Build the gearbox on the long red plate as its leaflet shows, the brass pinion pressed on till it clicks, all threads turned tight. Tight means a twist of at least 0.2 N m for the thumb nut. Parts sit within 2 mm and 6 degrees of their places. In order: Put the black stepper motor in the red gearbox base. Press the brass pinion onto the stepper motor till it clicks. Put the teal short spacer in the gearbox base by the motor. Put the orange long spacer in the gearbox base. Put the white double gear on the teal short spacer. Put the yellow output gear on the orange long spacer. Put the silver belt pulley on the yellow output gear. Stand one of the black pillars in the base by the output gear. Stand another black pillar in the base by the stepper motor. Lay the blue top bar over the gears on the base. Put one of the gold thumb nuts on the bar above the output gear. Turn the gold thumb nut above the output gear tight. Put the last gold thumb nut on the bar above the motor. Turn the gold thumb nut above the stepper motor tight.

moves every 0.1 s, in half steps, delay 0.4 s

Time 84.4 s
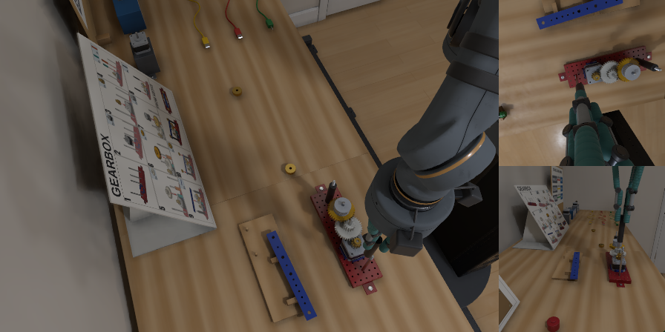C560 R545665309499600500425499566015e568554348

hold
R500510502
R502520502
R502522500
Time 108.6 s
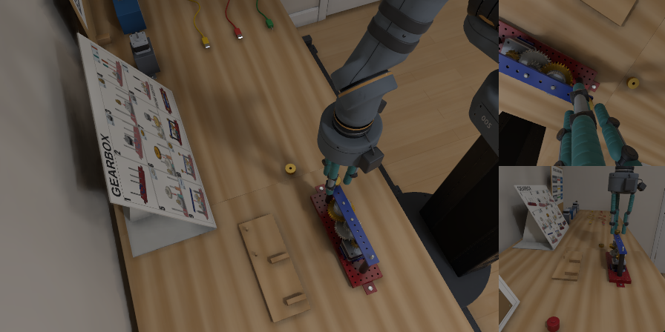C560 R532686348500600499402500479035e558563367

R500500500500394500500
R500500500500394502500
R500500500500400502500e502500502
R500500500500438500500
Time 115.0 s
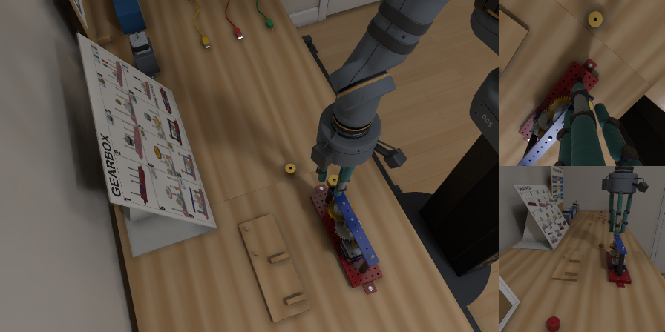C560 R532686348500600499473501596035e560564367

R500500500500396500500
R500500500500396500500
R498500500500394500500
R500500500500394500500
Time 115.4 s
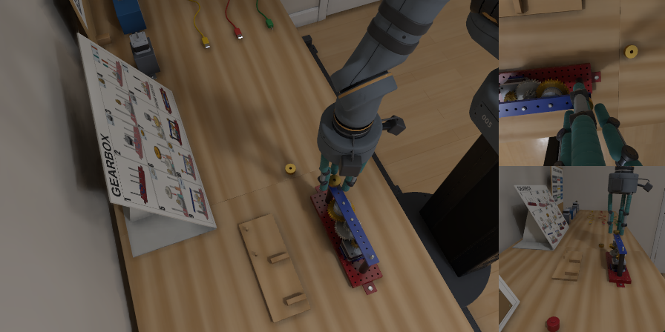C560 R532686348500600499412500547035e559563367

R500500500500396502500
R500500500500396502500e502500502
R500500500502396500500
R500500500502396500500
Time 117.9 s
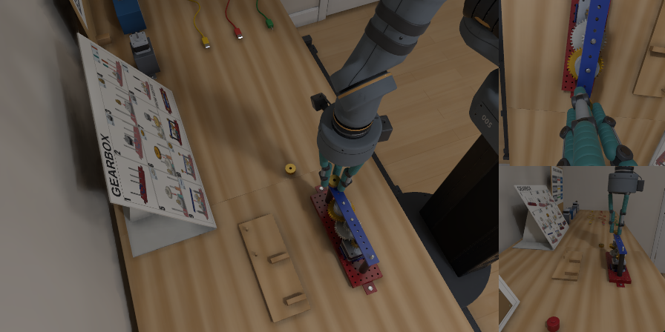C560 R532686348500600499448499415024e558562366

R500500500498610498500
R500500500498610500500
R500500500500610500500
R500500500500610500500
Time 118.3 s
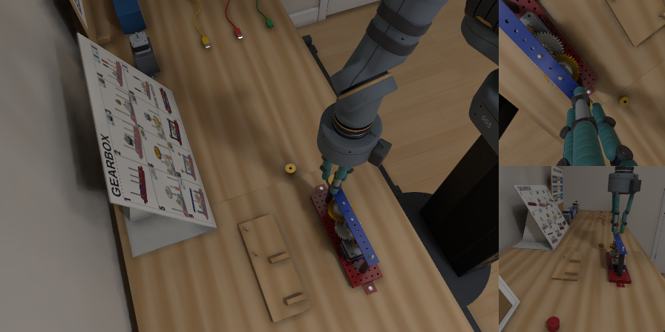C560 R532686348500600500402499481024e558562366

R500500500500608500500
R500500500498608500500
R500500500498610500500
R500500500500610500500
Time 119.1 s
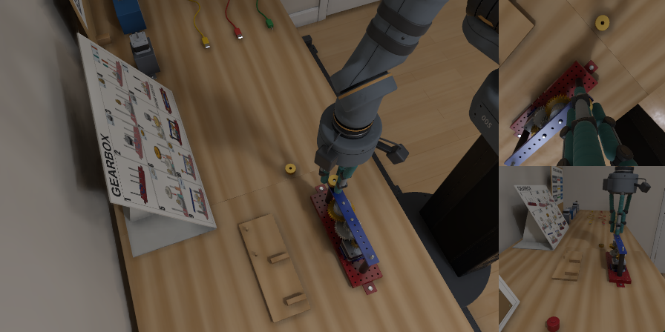C560 R532686348500600500481500598024e558563366

R500500500500608500500
R500500500500610500500
R500502500498610500500e533526518
R500502500498610500500
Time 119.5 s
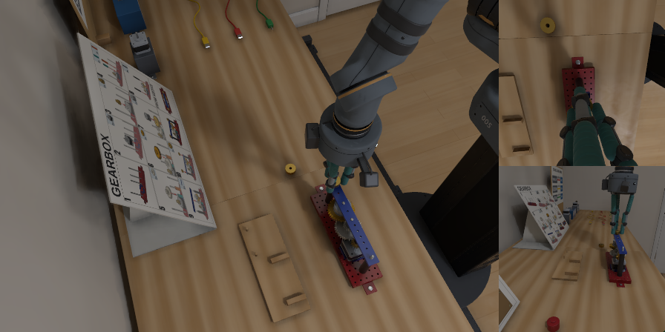C560 R532686348500600500568500573024e558563366

R502502500498610502500
R500502500500604500500
R500502500500584498500
R500502500500560498511
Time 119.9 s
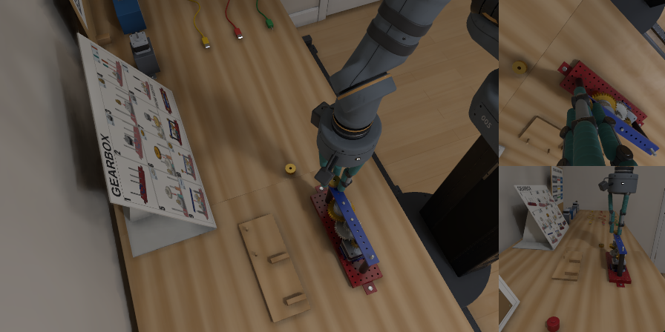C560 R532686348500600500600500509024e561565368

R500500500500532498500
hold
hold
R500500500500492500500
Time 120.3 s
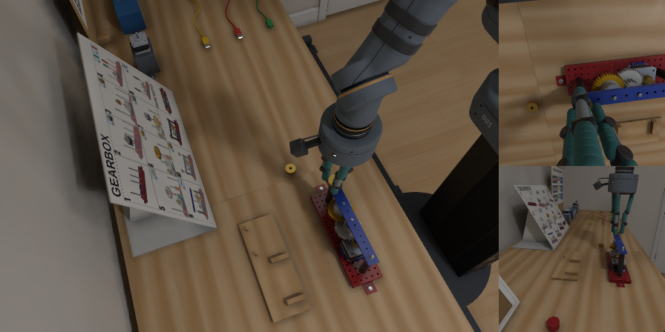C560 R532686348499600499576500435024e563567369

R500500500500456500500
R500500500500416500500
R500500498500396502500e500498498
R500500500500394502500
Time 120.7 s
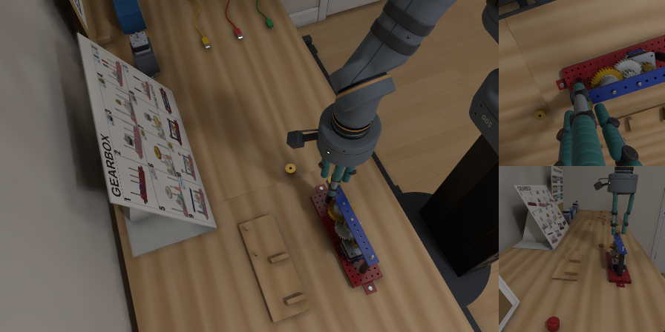C560 R532686348500600499569500428035e563567369

R502500500500394500500
R500500500500394500500
R498500500500396500500
R500500500500396500500
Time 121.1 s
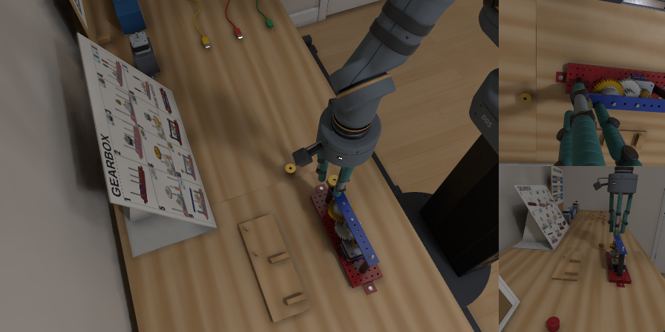C560 R532686348499600499599500483035e563566368

R502500500500394500500
R500500500500394500500e500500500
R500500500500394500500
R500500500500396500500
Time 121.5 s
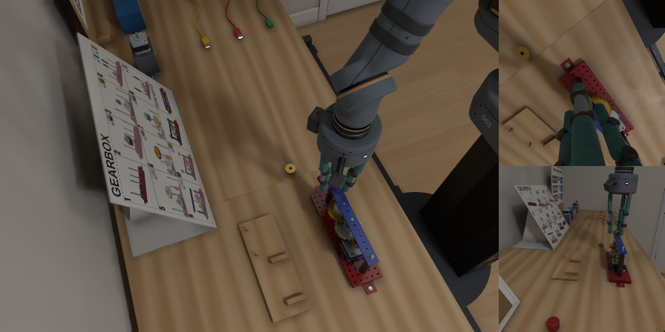C560 R532686348500600499586501551035e561565368

R498500500500396502500
R500502500500394500500
R500500500500394500500
R500500502500396500500
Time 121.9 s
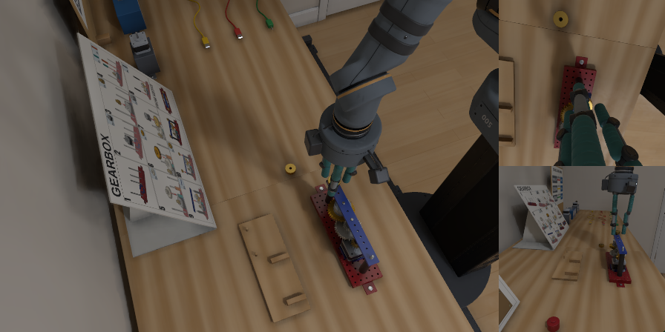C560 R532686348500600499522501597035e560565368

R500500500500394502500
R500500500500394502500e504500500
R500500500502394500500
R500500500502396500500
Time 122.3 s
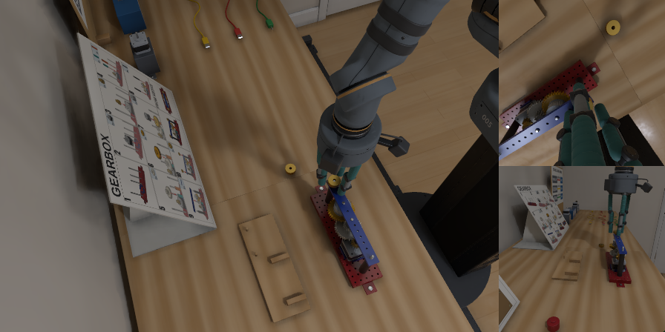C560 R532686348500600499446501584035e559564367

R500500500500396500500
R500500500500394500500
R500500500500394500500
R500500500500394502500
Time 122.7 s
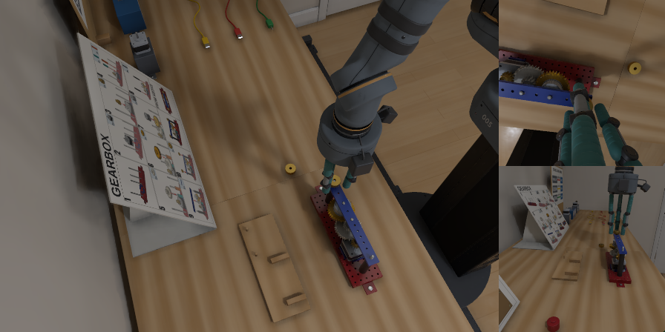C560 R532686348500600499402500519035e559563366

R498500500500396502500e500500500
R500500500502396500500
R502500500502394500500
R500500500500402500500
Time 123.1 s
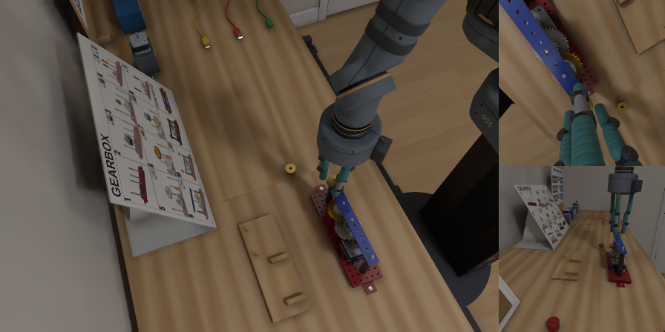C560 R532686348500600499418500442035e557562366

R500500500500440500500
R500500500500480500500
hold
R500500500500500500500
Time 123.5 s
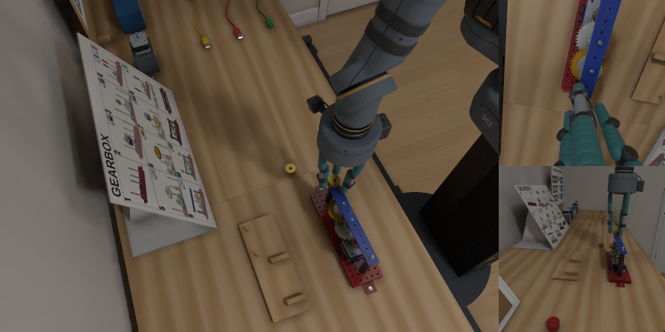C560 R532686348500600500485500401035e557562365

hold
hold
R500500500500500500465
hold
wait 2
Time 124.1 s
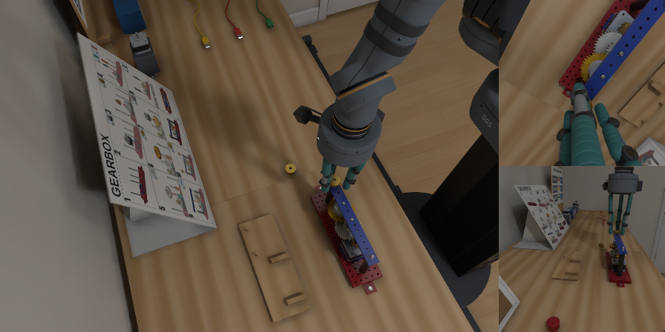C560 R532686348500600499512499401035e556562365

hold
hold
R500500500500508500500
R500500500500548500500
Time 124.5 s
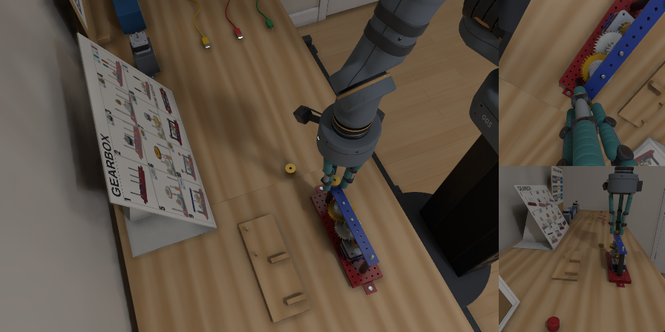C560 R532686348500600499512499401025e556562365

R500500500500588500500e506506506
R500500500500606500500
R500500500500608500500
R500500500500608500500
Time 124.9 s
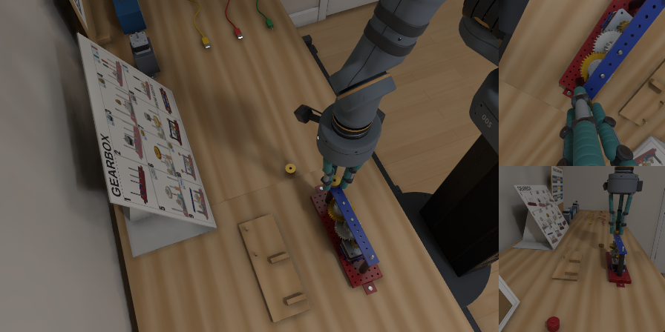C560 R532686348500600499505499400024e556562365

R500500500500610500500
R500500500500610500500
R500500500500610500500
R500500500498610500500e506506504
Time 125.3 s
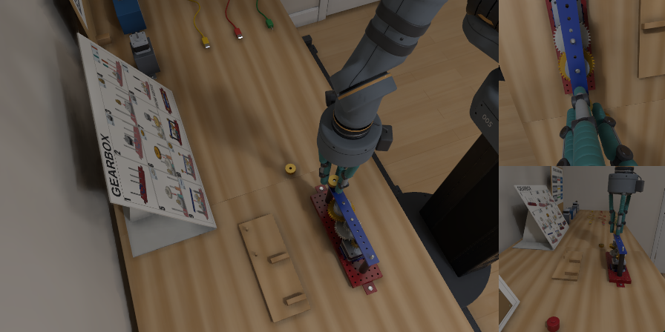C560 R532686348500600500432499426024e557562366

R500500500498608500500
R500500500498608498500
R500500500498610498500e508504504
R500500500500610500500
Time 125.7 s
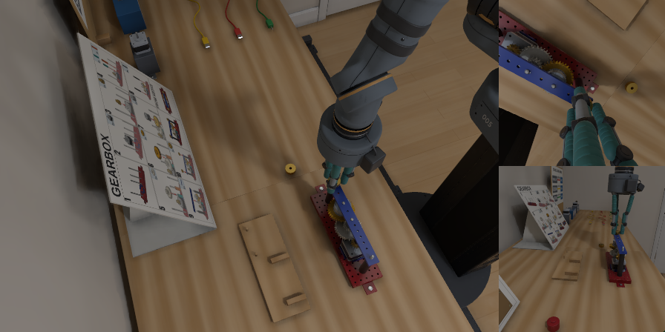C560 R532686348499600500401499512024e558563366

R500500500500610500500
R500500500500610500500
R500500500500608500500
R500500500498608500500e510506507
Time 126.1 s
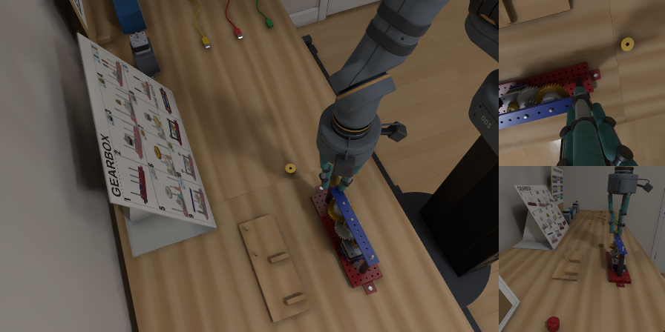C560 R532686348500600500441500581024e559564367

R500500500498610500500
R500502500500610500500
R500502500500610500500
R500502500500610500500
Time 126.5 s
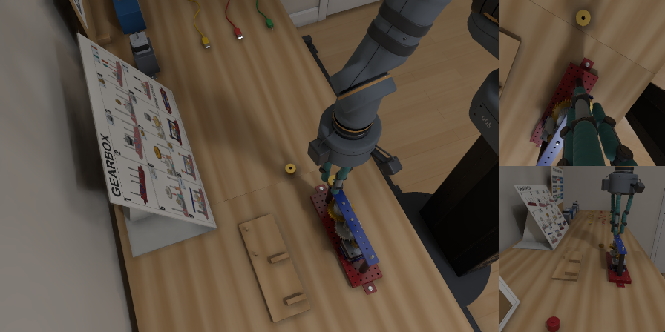C560 R532686348500600500510500599024e559564367

R500502500498608500500
R500502500498608500500e510506507
R500502500500610498500
R500502500500610498500
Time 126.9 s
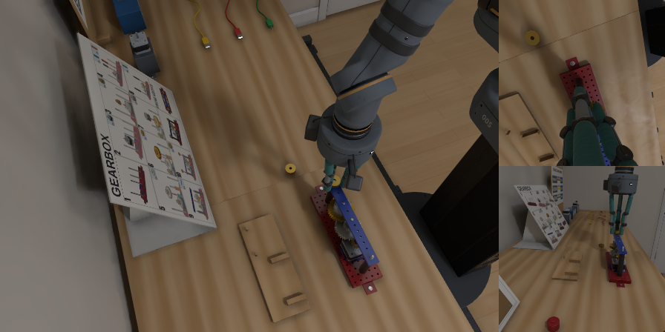C560 R532686348500600500581500559024e561565368

R500502500500606500500
R500502500500584500500
R500502500500560500511
R500502500500532500500
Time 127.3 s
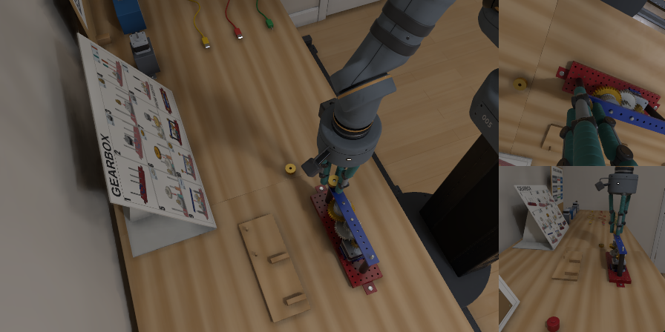C560 R532686348500600499595500470024e562567368

hold
hold
R500498500500492500500
R500498500500456500500e500502500
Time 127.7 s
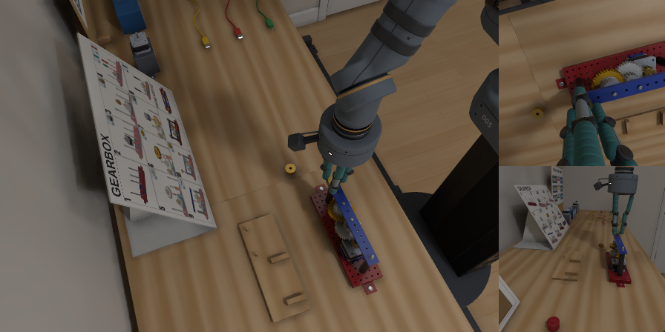C560 R532686348500600500571500430026e563567369

R500500500500416500500
R500500500500398500500
R500500498500394500500
R500500500500394500500
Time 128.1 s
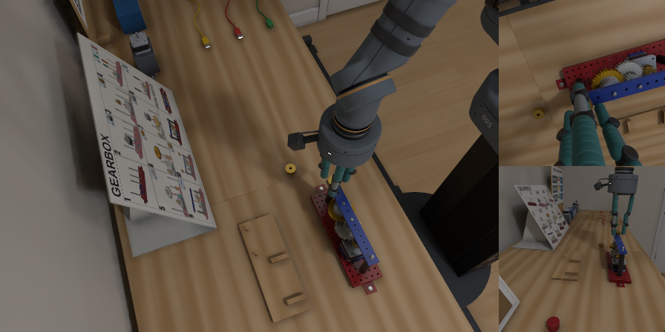C560 R532686348500600500580500440035e563567369

R500500500500396500500
R500500500500396500500e500500500
R500500500500394500500
R502500500500396500500
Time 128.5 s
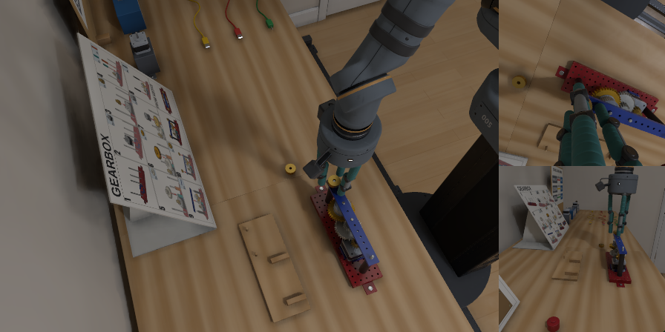C560 R532687348500600500600500504035e562566368

R500500500500396500500
R498500500500396500500
R500500500500396500500
R500500500500396500500
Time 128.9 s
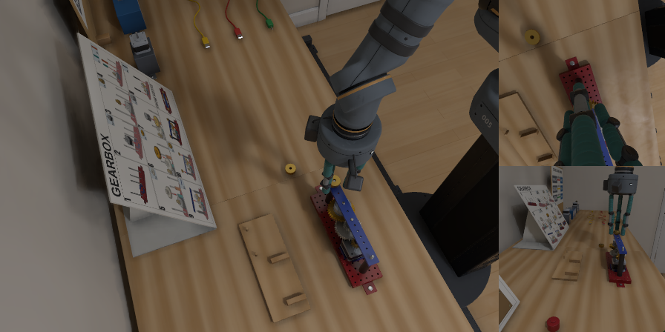C560 R532686348500600500559500581035e561565367

R500500500500394500500
R500500500500394500500e502502500
R500500500500396500500
R502500502500396502500
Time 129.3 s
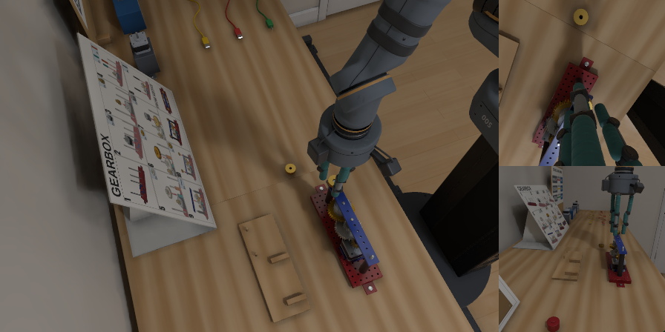C560 R532686348500600499483501599035e559564367

R500500500500396502500
R498500498500396500500
R500500500500396500500
R500500500500394500500
